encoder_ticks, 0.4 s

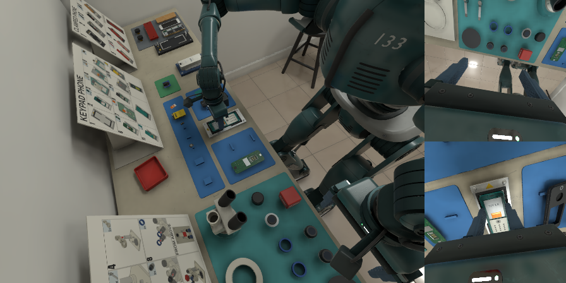R joints 82 49 -100 113 -101 78 -115, 404 -190 27, 0 0 -100, 1 -100 0, 41. L joints -13 121 22 127 119 -77 44, 330 298 230, 0 0 -100, 0 -100 0, 110. Torso joints 343. Base. Camera 516 289 665, -8 -54 -84, -92 37 -15
2985,2602,911,3335,897,2932,743,41,1902,3430,2302,3497,3402,1169,2547,110,343,0,0,2048

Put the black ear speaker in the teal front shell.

3002,2608,925,3332,919,2951,756,41,1902,3431,2303,3497,3402,1170,2547,110,343,0,0,2048
